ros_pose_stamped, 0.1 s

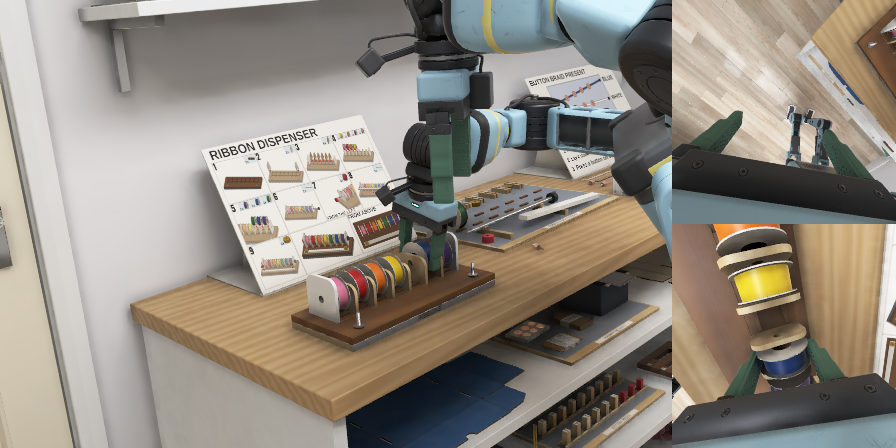R 545 -188 63, 17 -12 -98, 84 -50 20, 62. L 393 284 319, 0 0 -100, 0 -100 0, 110. Base. Camera 240 1131 523, 32 -91 -28, -95 -30 -8
right_pose: {position: {x: 0.5451, y: -0.1878, z: 0.0633}, orientation: {x: 0.865, y: 0.491, z: 0.043, w: 0.094}}
right_gripper: {position: 0.0618}
left_pose: {position: {x: 0.3931, y: 0.2840, z: 0.3194}, orientation: {x: -1.000, y: 0.000, z: 0.000, w: 0.000}}
left_gripper: {position: 0.1100}
base: {forward: 0.0000, left: 0.0000, turn_left: 0.000}

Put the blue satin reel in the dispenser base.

right_pose: {position: {x: 0.5448, y: -0.1878, z: 0.0601}, orientation: {x: 0.865, y: 0.491, z: 0.042, w: 0.094}}
right_gripper: {position: 0.0498}
